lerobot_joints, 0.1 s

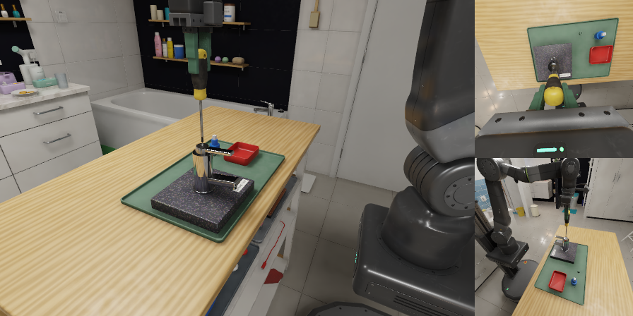R joints -19 25 59 0 95 -160, 557 103 335, 0 0 -100, -1 -100 0, 31. Torso joints 424. Base. Camera 240 570 419, 38 -80 -47, -89 -45 3
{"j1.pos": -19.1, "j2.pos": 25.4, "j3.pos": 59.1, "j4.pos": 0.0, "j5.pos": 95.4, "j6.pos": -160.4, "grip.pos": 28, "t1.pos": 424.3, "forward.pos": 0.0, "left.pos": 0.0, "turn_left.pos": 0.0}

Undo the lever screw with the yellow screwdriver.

{"j1.pos": -19.1, "j2.pos": 25.3, "j3.pos": 59.0, "j4.pos": 0.0, "j5.pos": 95.6, "j6.pos": -131.9, "grip.pos": 20, "t1.pos": 424.4, "forward.pos": -0.1, "left.pos": 0.2, "turn_left.pos": 0.0}
